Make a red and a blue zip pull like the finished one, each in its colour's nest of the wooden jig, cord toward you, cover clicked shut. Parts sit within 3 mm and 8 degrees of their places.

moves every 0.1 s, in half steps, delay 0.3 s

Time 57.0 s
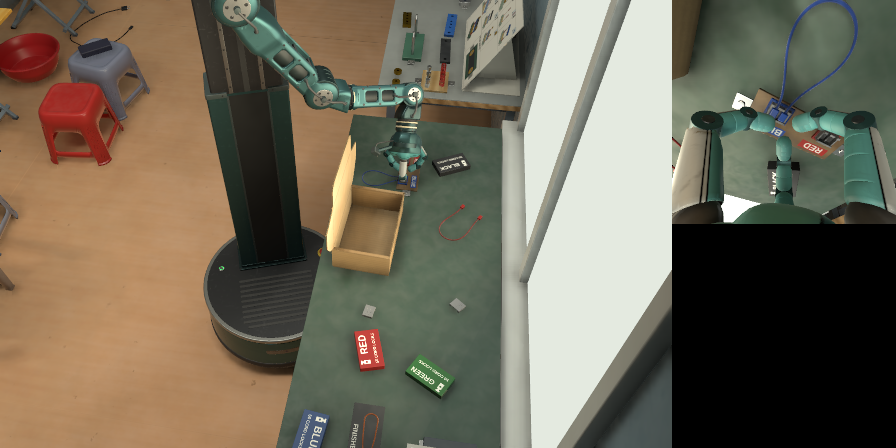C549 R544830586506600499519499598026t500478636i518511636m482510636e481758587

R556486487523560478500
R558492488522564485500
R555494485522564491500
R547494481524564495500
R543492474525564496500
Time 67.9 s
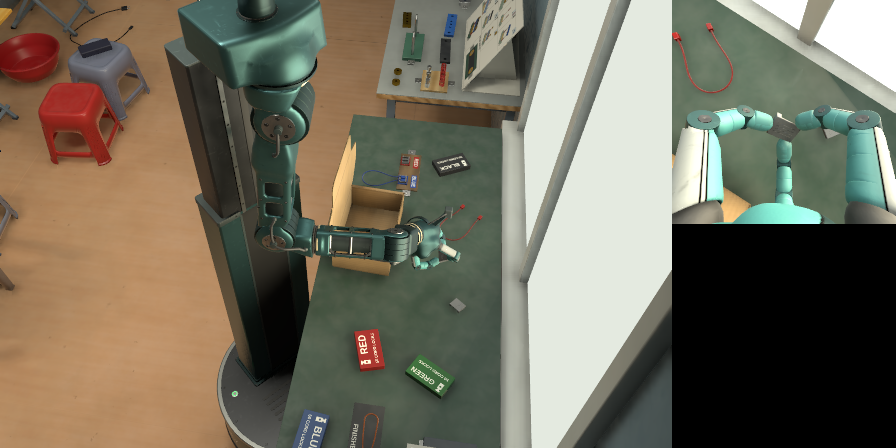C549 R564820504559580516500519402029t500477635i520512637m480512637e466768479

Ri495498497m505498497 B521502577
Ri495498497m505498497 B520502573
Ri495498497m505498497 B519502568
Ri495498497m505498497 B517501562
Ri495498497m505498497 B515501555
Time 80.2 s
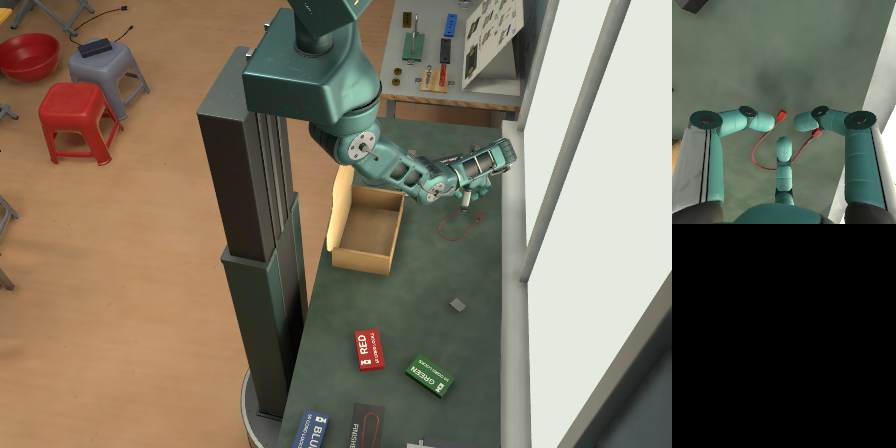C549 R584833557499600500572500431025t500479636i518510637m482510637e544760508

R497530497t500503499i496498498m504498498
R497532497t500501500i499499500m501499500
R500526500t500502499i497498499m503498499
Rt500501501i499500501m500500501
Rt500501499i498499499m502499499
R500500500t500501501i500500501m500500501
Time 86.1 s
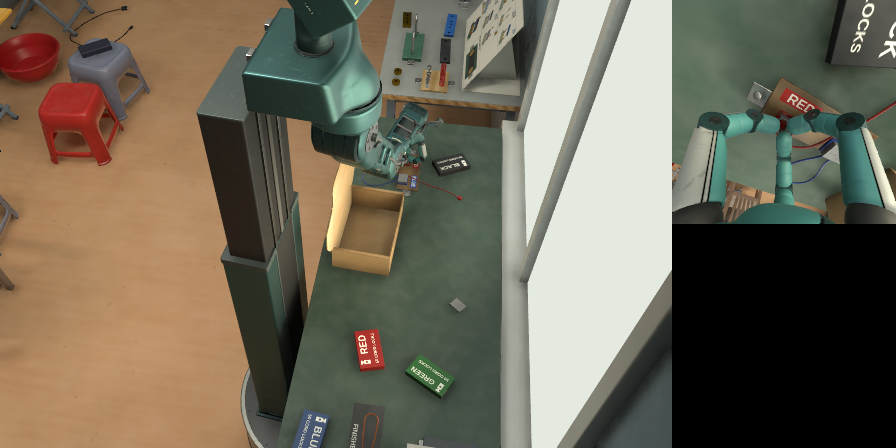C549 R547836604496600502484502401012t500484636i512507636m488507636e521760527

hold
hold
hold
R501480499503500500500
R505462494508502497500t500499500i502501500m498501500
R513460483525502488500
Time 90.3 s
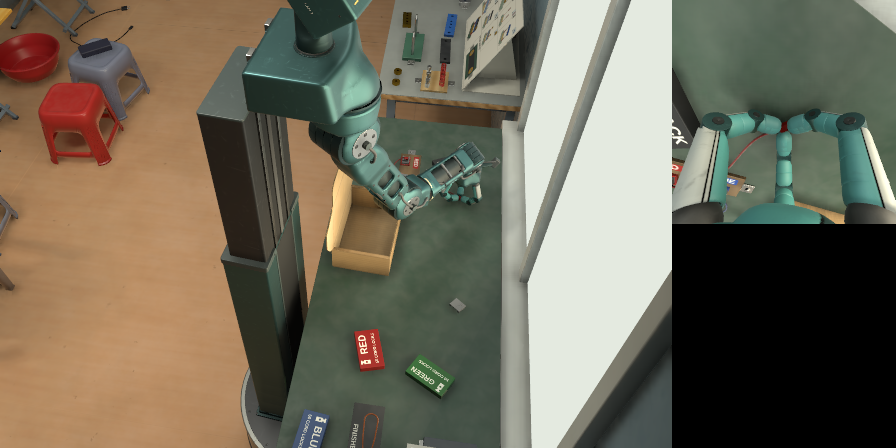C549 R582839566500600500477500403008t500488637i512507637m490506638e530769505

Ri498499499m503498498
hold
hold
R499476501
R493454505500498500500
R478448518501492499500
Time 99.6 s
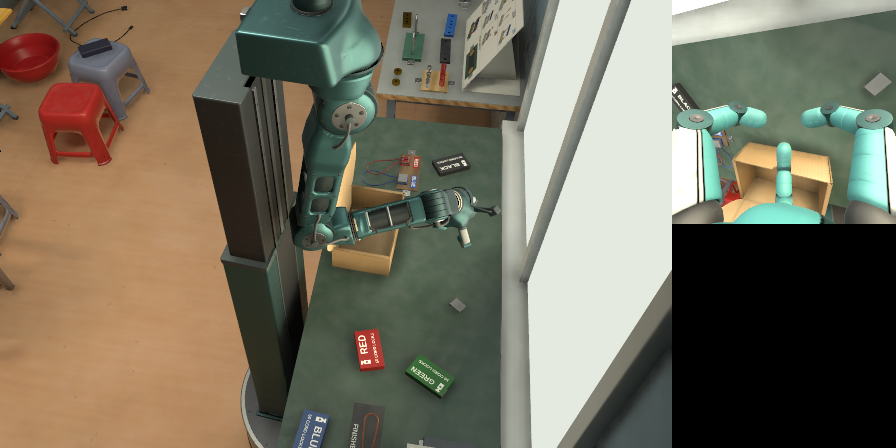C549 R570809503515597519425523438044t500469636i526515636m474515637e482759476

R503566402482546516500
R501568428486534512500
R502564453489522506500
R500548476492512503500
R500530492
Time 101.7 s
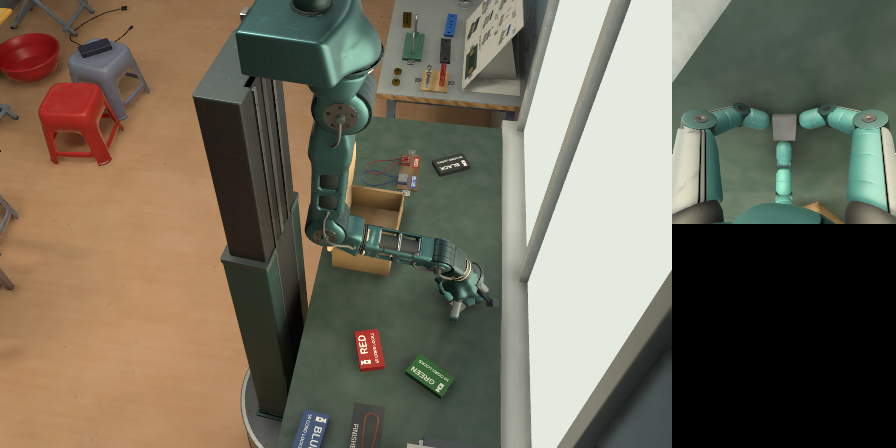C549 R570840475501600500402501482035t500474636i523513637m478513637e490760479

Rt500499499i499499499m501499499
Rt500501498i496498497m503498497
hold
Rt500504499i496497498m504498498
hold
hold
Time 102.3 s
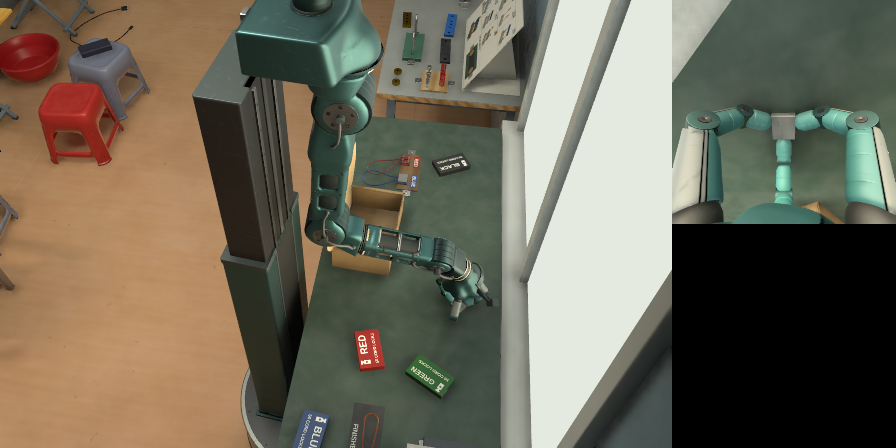C549 R570840475501600500402501482028t500476636i519511636m482510637e490760479

Rt500503498i496497498
Ri496497498
R500496500i496497498
R500472503501498501500i496497498
R502446510503494500500
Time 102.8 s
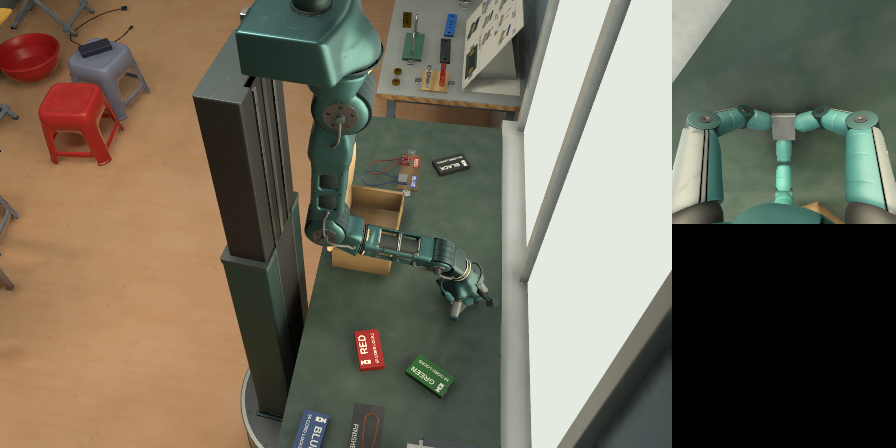C549 R570840475501600500402501481026t500477637i519511636m483510636e490760479

R504422531504484496500t500502499i499498499m500499500
R506408555507470493500i499498499m500499500
R509408579511456488500i498498499m500499500
R511420594514448485500i498497499m501498499
R510430607513440483500t500503499i497497499m502498499
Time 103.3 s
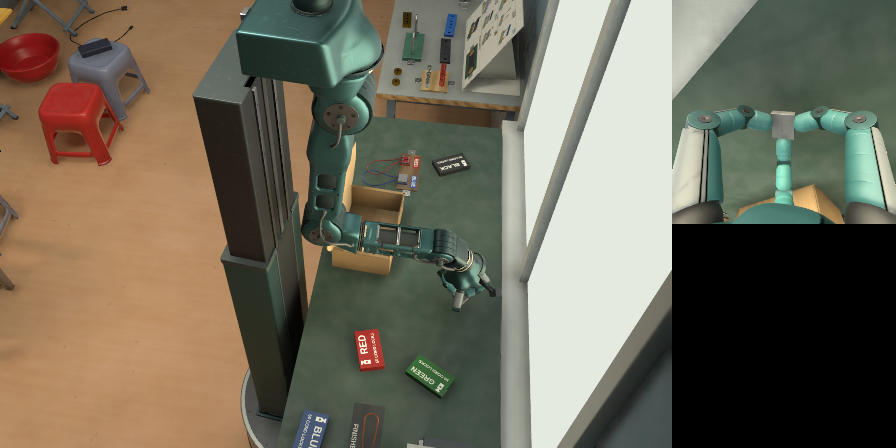C549 R570827479503600502404503473025t500477636i518510636m484510636e487760478

R509436611512436478500t500504498i496496498m503497498
R507444616513434474500i496496498m503497499
R505448619512434473500i496496498m502497499
R503450620509434470500i497496498m502498499
R505452622507434466500i497496498m502498499
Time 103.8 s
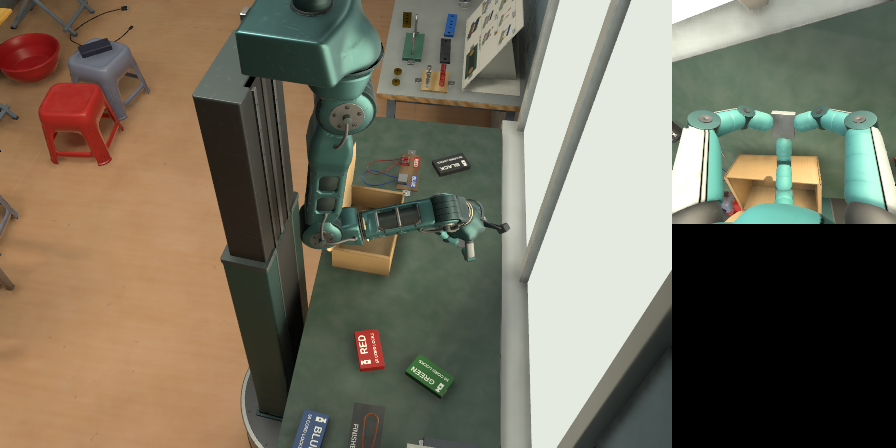C549 R573808503513598514427519434024t500477636i518510636m484509636e487760476

R502456622507434463500i497496498m502498499
R499456619504436460500i497496498m502498499
R497458618503438459500i497496498m502497499
R497458618501440457500i497496497m502497498
R497462606498446460500i497496497m502497498
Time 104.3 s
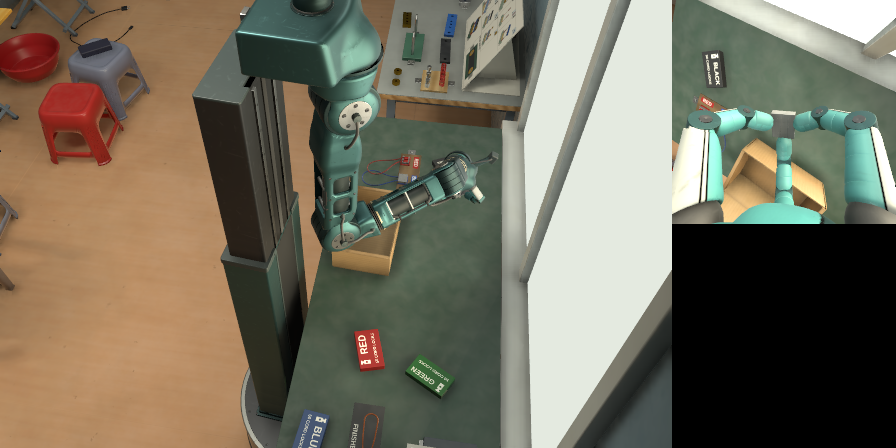C549 R574794538528590534492538408024t500478636i518510636m484509636e498761477

R495468591499454463500i497496498m501497498
R495478567497466470500i497496498m501498498
R496484543498478479500i497496499m501497499
R498492520t500503499i498496499m501498499
R499496507501496499500t500502499i498497499m500498500
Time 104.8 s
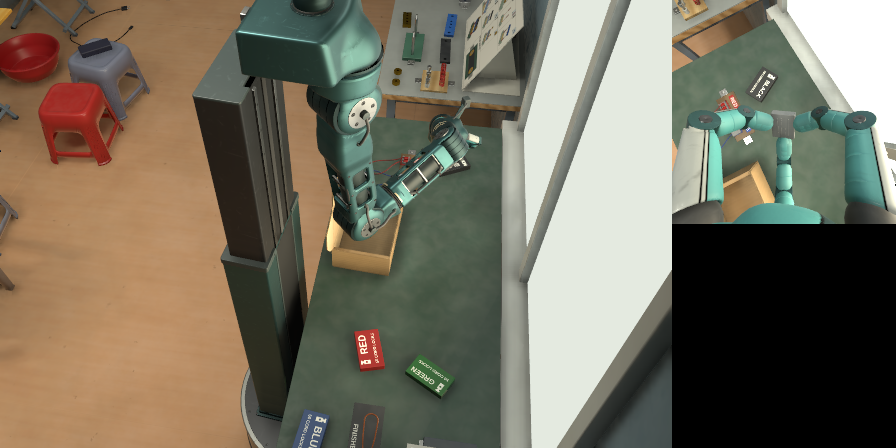C549 R573784566539578549548528417024t500478636i518510636m484509636e509760485

Ri498497499m500498500
Ri498497499m500498500
Ri498497499m500498499
Ri498497499m500498499
R500504500i498497499m501498499
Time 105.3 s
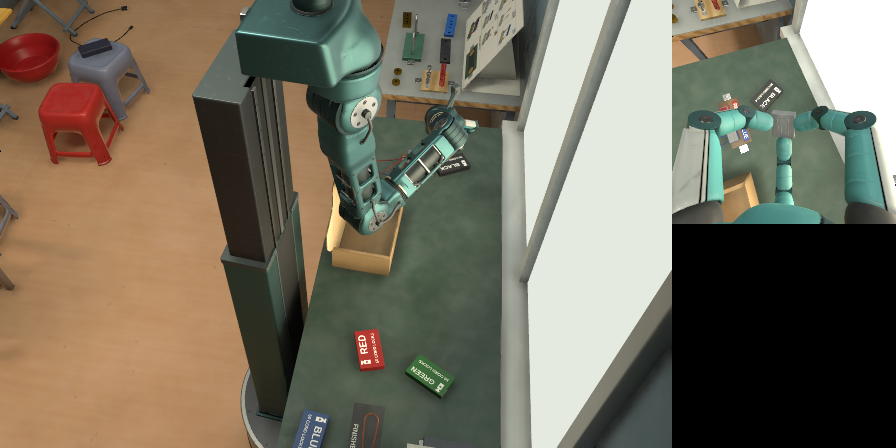C549 R573782570540576551556524421024t500477636i518510636m484509637e510760486

R500512500i498497498m500498499e500512500
R500526500i498497498m500498499e500528500
R501538499i498497498m500498499e500540500
R501546499i498497499m500498500e499544499
R500552500i498497499m500498500e497544497
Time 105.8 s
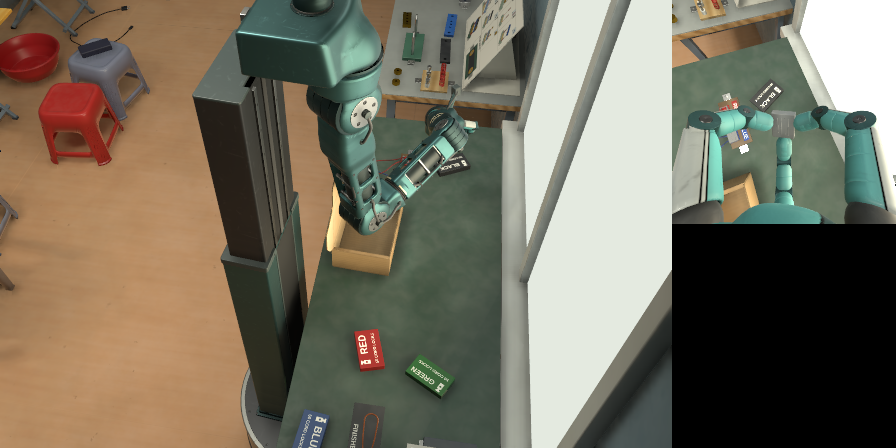C549 R573784570540576551556524421024t500477636i518510636m484509636e510762486

R500548500i498497499m501498499e499542499
R500542500i498497499m501498499e500542500
R500540500i498497499m501498499e500542500
R500540500i498497499m500498499e500542500
R500542500i498497498m500498499e500542500
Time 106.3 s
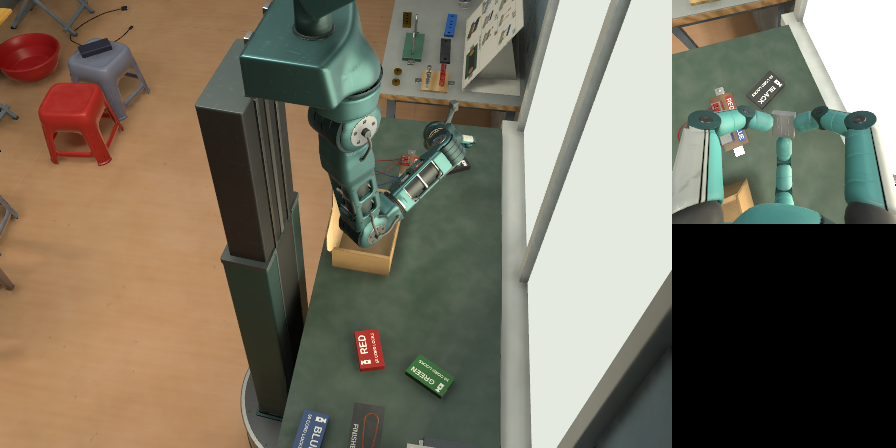C549 R573797570540576551556524421025t500478636i518510636m484510636e510774486

R500544500i497497498m500498499e500542500
R500542500i497497499m500498500e500542500
R500540500i498497499m500498500e500542500
R500540500i498497499m500498500e500542500
R500540500i498497498m501498499e500542500
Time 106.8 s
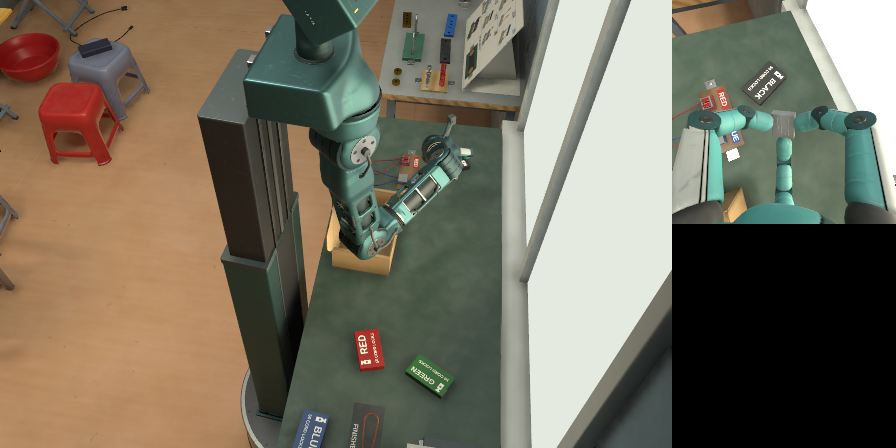C549 R573808570540576551556524421024t500477636i518510636m484510636e510785486

R500536500i498497498m501498499e501542501
R500526500i498497499m501498499e503540503
R500514500i498497499m500498499e501524501
Ri498497499m500498499
Ri498497498m500498499
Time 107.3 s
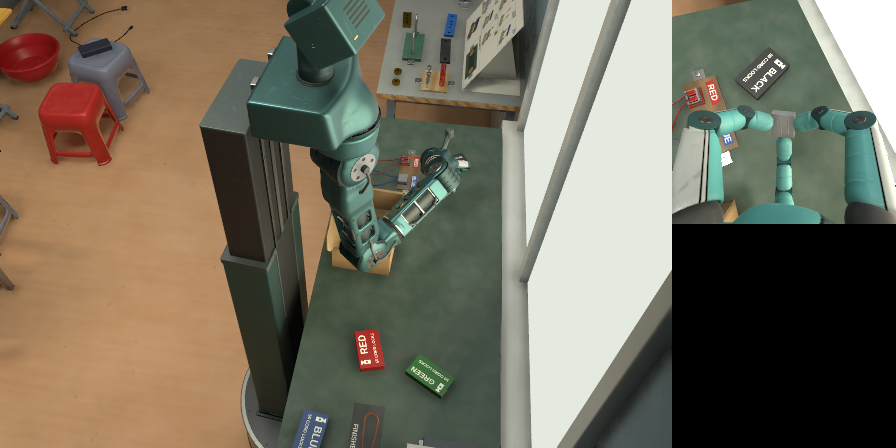C549 R573819570540576551556524421024t500477636i518510636m484509636e510796486

Ri498497499m500498500
Ri498497499m500498500
Ri498497499m500498500
R493502510494498503500i498497498m501498499
R481504526486494506500i498497498m501498499
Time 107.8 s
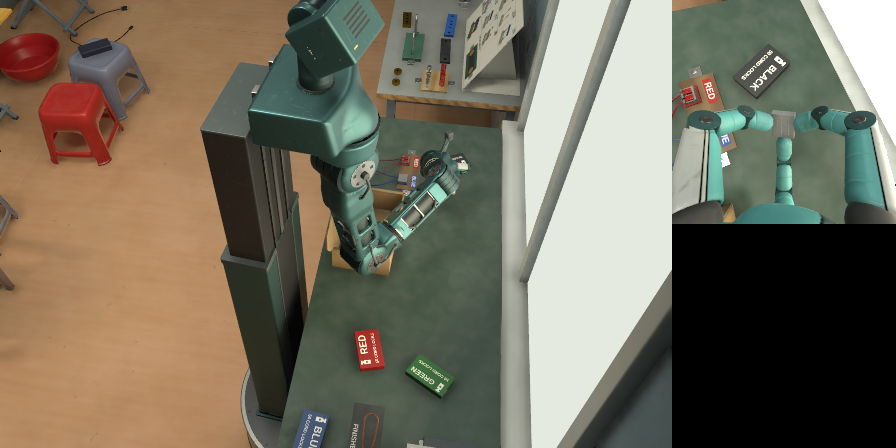C549 R573820570540576551556524421025t500477636i518510636m483510636e510797486

R466506548475490512500i498497499m500498499
R454510567467484518500i498497499m500498499
R445514580461480524500i498497499m501498499
R440516586460478528500t500503498i497496498m501497499
R441516579463478528500i497496498m501497499
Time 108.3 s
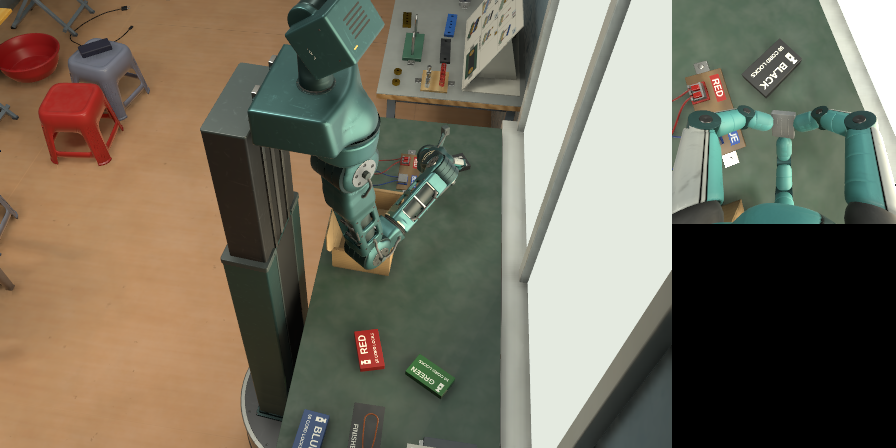C549 R569821575534583545558519421024t500477636i518510636m484509636e514796491

R449516567468480525500i496496498m501497499
R458516554475484521500i497496498m501497499
R466516542481486518500i497496498m501497499
R474518531485490513500i497496498m501497499
R481520521490494510500i497496498m501497499
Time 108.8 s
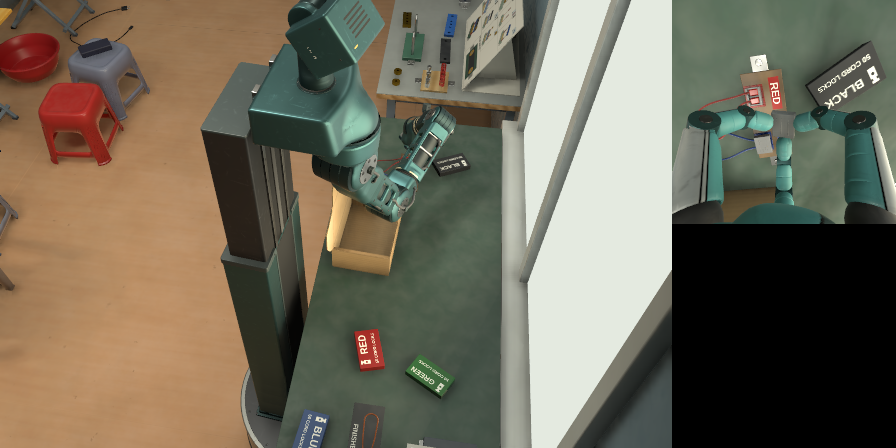C549 R552826597505599515570507429024t500477636i518510636m484509636e528780522

R489518512495496506500i497497498m500497499
R495514506t500503499i498497499m500498500
R499510501i498497499m500498500
Ri498497499m500498500
Ri498497498m500498499
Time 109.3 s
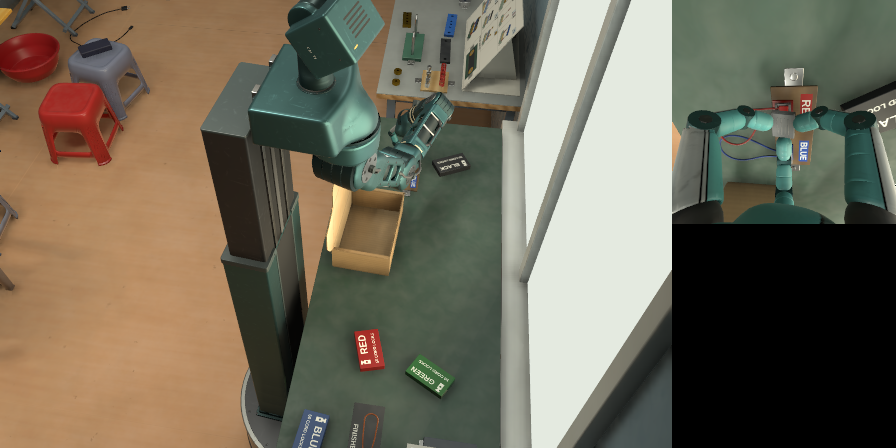C549 R547831603494600504574507434024t500477636i518510636m484509636e530772531

Rt500502498i498497498m500498499
Ri498497498m500498499
R499504499500498508500i498497498m500498499
R500512497499496518500i498497499m500498500
R503516497499496521500i498497499m500498500
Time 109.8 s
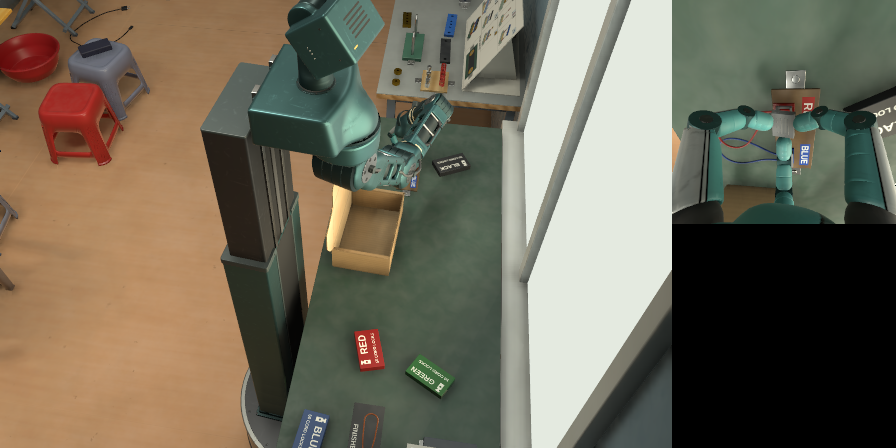C549 R547832603494600504574507434024t500478637i518510636m484509636e530772531

R503514497499498518500i498497499m500498499
R501512499500498511500i498497499m500498499
R499512499i498497499m500498499
R499508499t500501499i499499499m500499500
R500504500t500499500i500500499
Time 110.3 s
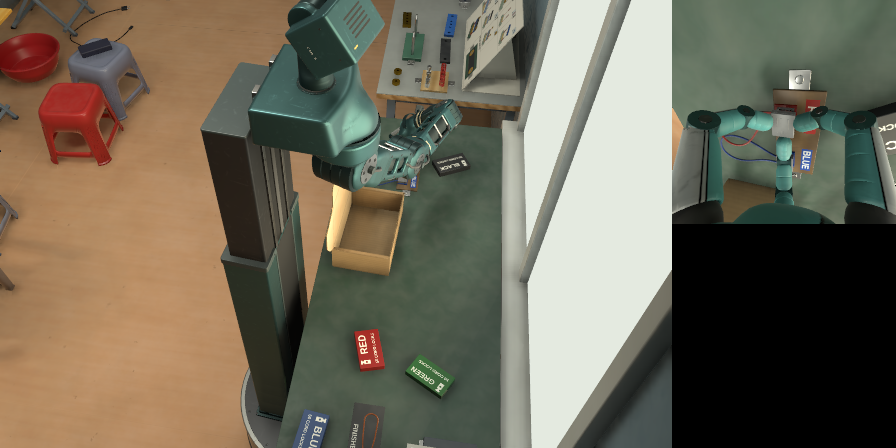C549 R546835602480598504574518435024t500477636i518510636m484509636e537764535

Ri501501500m499501501
Rt500498500i502501501m498501501
R500500500t500498500i503501501m497502501
Rt500496500i503502500m496502500
Rt500498500i503502500m495503500
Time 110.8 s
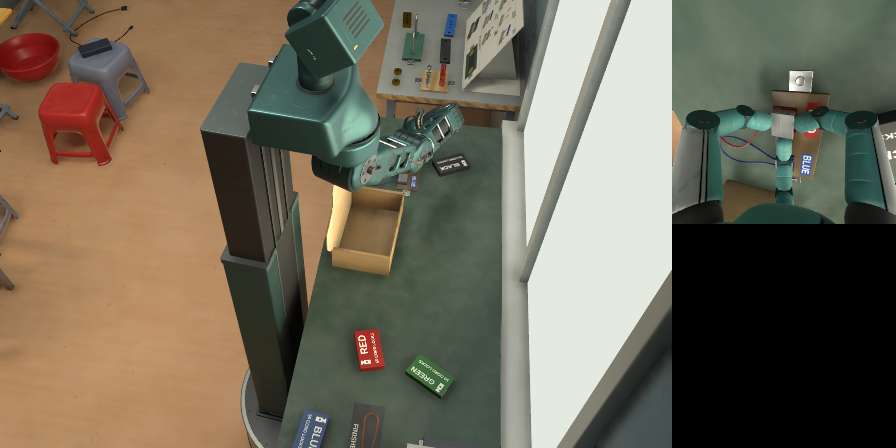C549 R546836602479598504574518436026t500476636i518511636m483510636e537763536

hold
Rt500501500
hold
hold
R501490501500500497500
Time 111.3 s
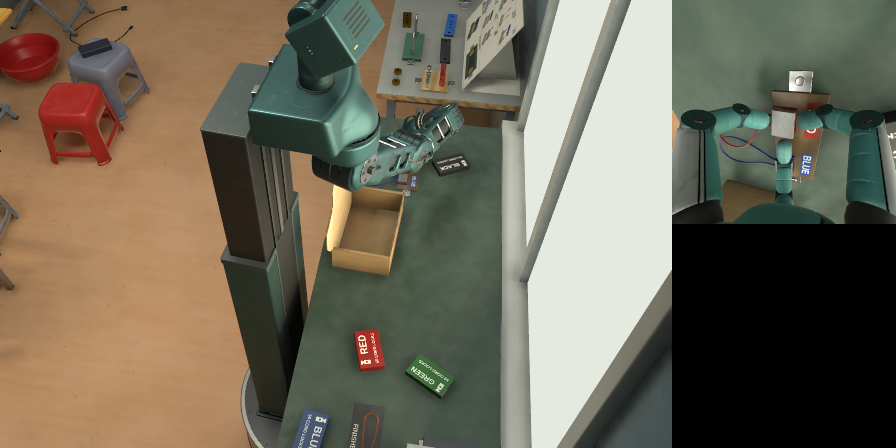C549 R546836602479598504574518436035t500473636i522513636m478513637e537763536

R506482503498500493500
R514484508498500485500
R523494513496500477500
R523500513495500476500
R520504511496500480500
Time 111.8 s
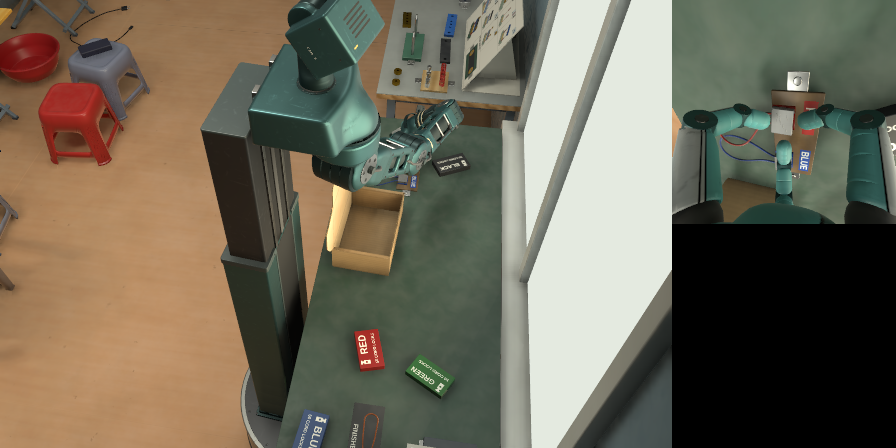C549 R548834603485599503575513436035t500474636i522513636m477513637e536765535

R513512507498500487500
R506518503
hold
R500504500
R500500497
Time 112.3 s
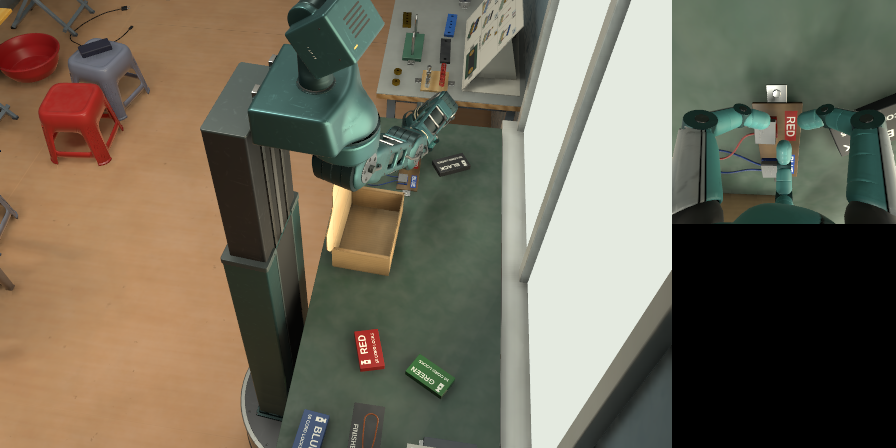C549 R553836605499600500576501435035t500474636i522513636m477513637e535762538

hold
R500500494
R500500494
hold
R500500500
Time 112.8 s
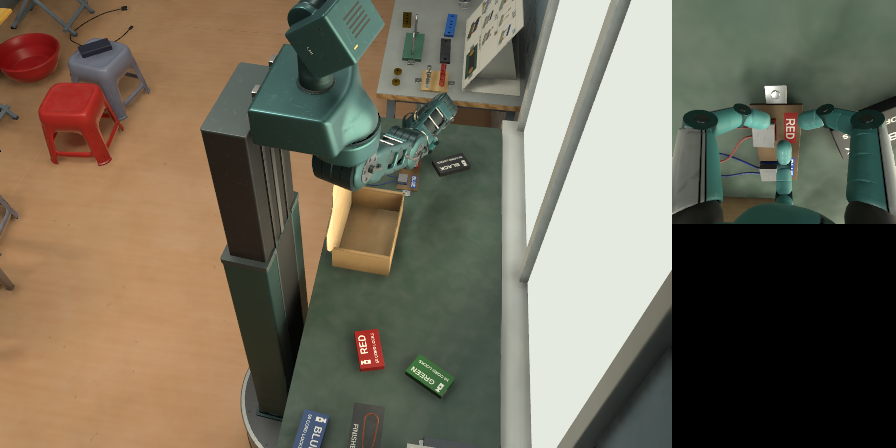C549 R553836605499600500576501435035t500474636i522513636m477513637e535763538

R500500506
R502498507
hold
R499500501
hold
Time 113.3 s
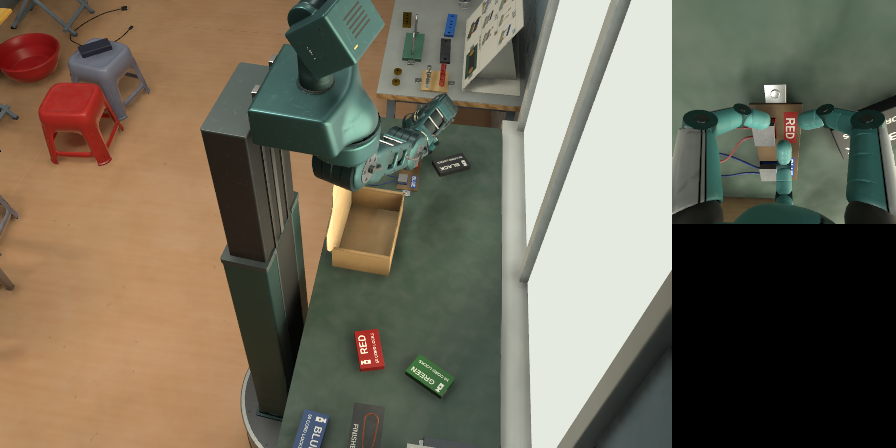C549 R553836605499600500576501435035t500474636i522513636m477513637e535762538

hold
R500488500
R500480500
R501486499
R499496499
R486500495
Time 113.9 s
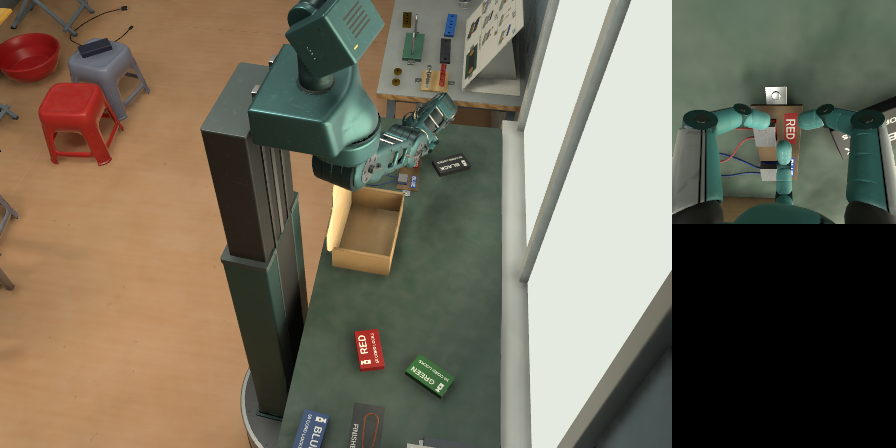C549 R553835606499600500576501435035t500474636i522513636m477513637e534763538

R473500491
R468502487
R473502488
R484504494
R493506499
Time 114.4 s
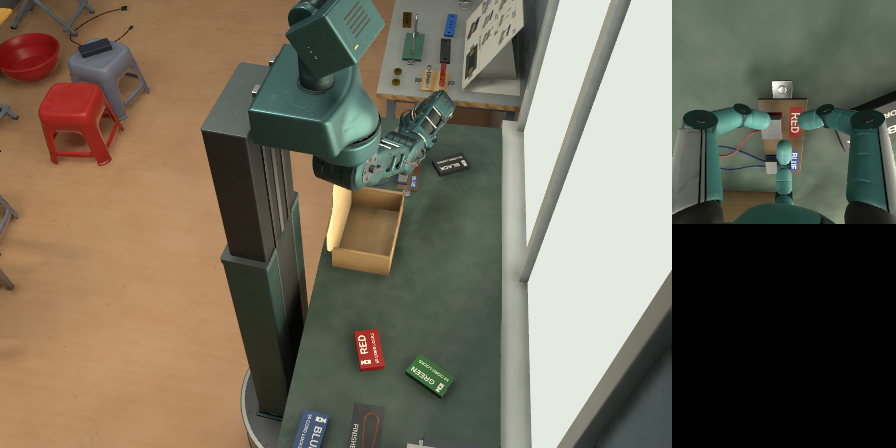C549 R549834604499600500576501436035t500474636i522513636m477513637e531769535

hold
hold
hold
Rt500506500i495497500m505497500
Rt500512500i490495500m510494500
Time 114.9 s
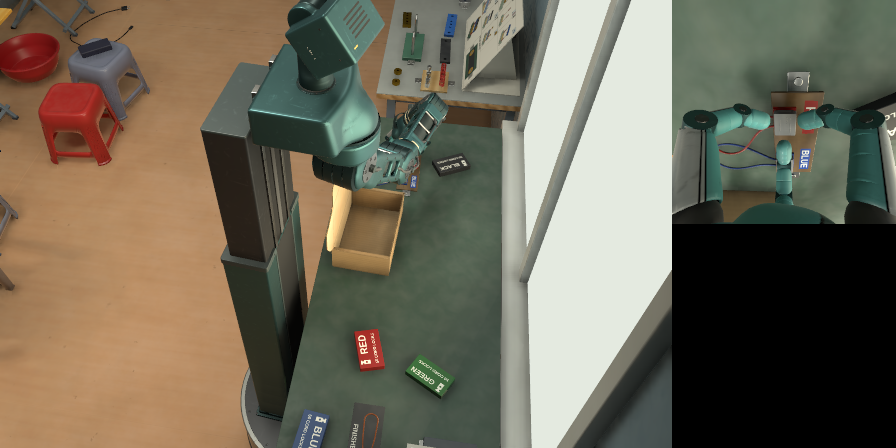C549 R546835603499600500576501435035t500474636i522513636m477513637e529770533

Rt500512500i490494500m511494500
Rt500499499i499499499m502499498
Rt500503497i493496495m507496495
Rt500502500i497498500m503498500
Rt500503501
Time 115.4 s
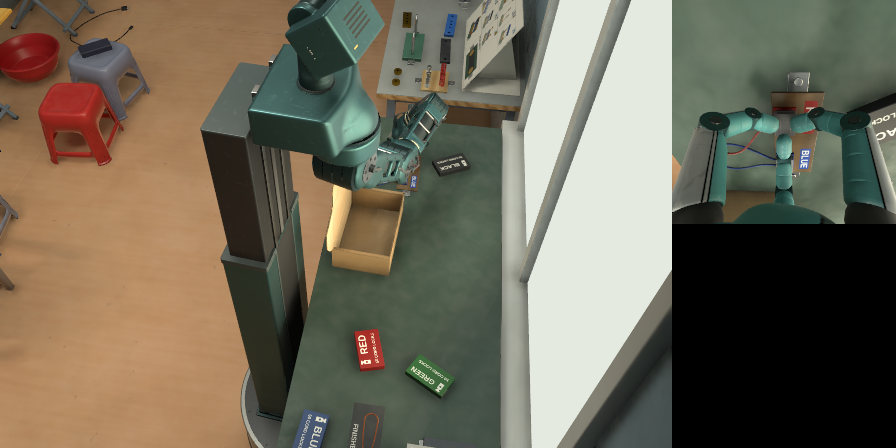C549 R546835603499600500576501435014t500485636i514508637m486508637e529770533

Rt500503501
Rt500504498i495497497m505497497
Rt500501500i499500500m500500501
R500502500t500504501i497498501m504498501
R501508499i498499502
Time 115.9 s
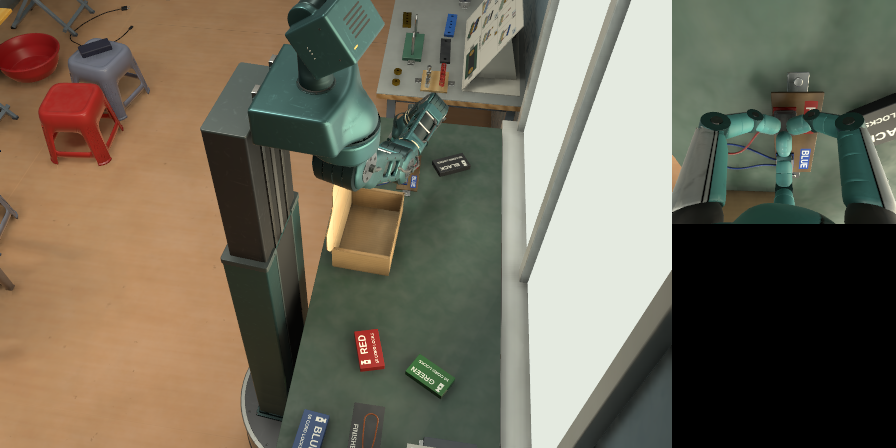C549 R546835603499600500576501435008t500487636i511506636m490506636e529770533

R501512499t500504501i497498501m504498500
R500516500t500505500i496498500m504498500
R500520500t500504497i494496495m507496495
R499526499t500509493i487493490m513492489
R499528499t500513490i482490484m518490484
